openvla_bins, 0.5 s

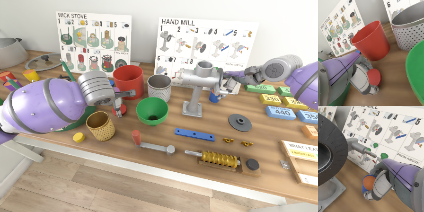R 256 -60 552, -35 65 67, -9 -74 67, 46, tips 15 16 124, 23 77 125, 6 78 126, -10 42 56. L -167 12 523, 0 68 74, 27 71 -65, 52, tips 15 -14 124, 24 -81 125, 5 -81 125, -10 -40 62. Base. Head 3 47. Camera 1269, 0 -68 -73

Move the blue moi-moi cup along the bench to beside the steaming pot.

172 90 86 127 141 142 83 128 128 128 128 128 128 128 128 128 128 128 128 116 91 72 128 137 138 98 128 128 128 128 128 128 128 128 128 128 127 125 128 128 128 128 128
